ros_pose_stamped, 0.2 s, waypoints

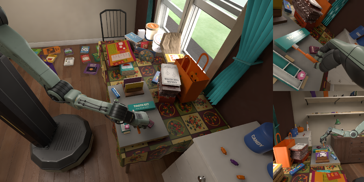R 735 -163 877, 1 -1 -100, 94 35 1, 9, tips 20 38 150, 30 67 150, 9 65 150, -13 51 67. Base. Camera 669 -566 1655, 5 66 -75, 100 2 8
pose: {position: {x: 0.7346, y: -0.1634, z: 0.8770}, orientation: {x: 0.571, y: 0.821, z: 0.001, w: 0.007}}
gripper: {position: 0.0088}
thumb: {thumb_x: 0.0202, thumb_y: 0.0379, thumb_z: 0.1495}
index: {index_x: 0.0302, index_y: 0.0668, index_z: 0.1501}
middle: {middle_x: 0.0089, middle_y: 0.0649, middle_z: 0.1500}
ring: {ring_x: -0.0133, ring_y: 0.0509, ring_z: 0.0674}
base: {forward: 0.0000, left: 0.0000, turn_left: 0.000}

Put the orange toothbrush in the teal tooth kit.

pose: {position: {x: 0.6532, y: -0.1333, z: 0.8747}, orientation: {x: 0.567, y: 0.823, z: 0.002, w: 0.001}}
gripper: {position: 0.0000}
thumb: {thumb_x: 0.0209, thumb_y: 0.0548, thumb_z: 0.1440}
index: {index_x: 0.0290, index_y: 0.0602, index_z: 0.1478}
middle: {middle_x: 0.0080, middle_y: 0.0580, middle_z: 0.1470}
ring: {ring_x: -0.0133, ring_y: 0.0511, ring_z: 0.0671}
